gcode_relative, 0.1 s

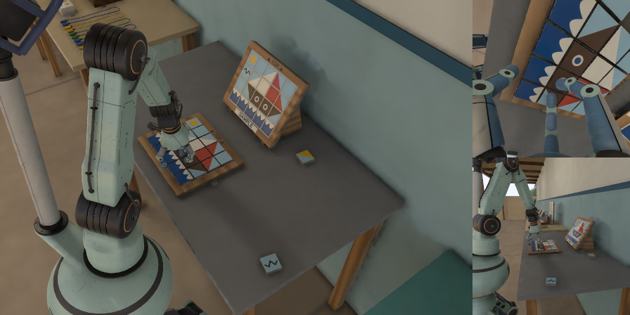R 327 113 65, 13 -3 -99, 93 -36 13, 49, tips 0 -64 146, 15 9 147, -15 9 146. Base. Camera -298 -577 1074, 54 40 -74, 60 -80 1

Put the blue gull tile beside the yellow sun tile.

G91 G1 X-3.1 Y-11.4 Z1.7 A0.1 B0.3 C-0.5 S49.1
